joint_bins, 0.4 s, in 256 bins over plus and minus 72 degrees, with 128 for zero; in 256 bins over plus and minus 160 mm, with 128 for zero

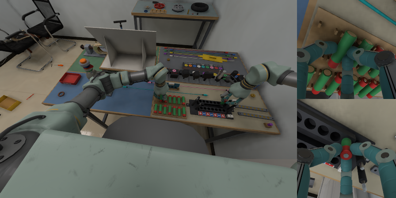R joints 97 61 -122 92 -108 76 -83, 476 -433 72, 0 0 -100, 1 -100 0, 13, tips 0 -16 146, 13 7 147, -12 7 147. L joints 60 13 -77 90 -147 101 12, 470 -36 23, 0 -20 -98, 87 -49 10, 10, tips 0 9 145, 20 -12 147, -6 -1 144. Torso joints 397. Base. Camera 93 7 616, 51 8 -86, 14 -99 0

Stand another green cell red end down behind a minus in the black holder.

129 128 128 128 128 129 128 32 128 124 129 133 131 130 123 131 130 132 132 128 138 130 126 121 0 128 131 130 132 127 130 124 125 132 128 128 128 128
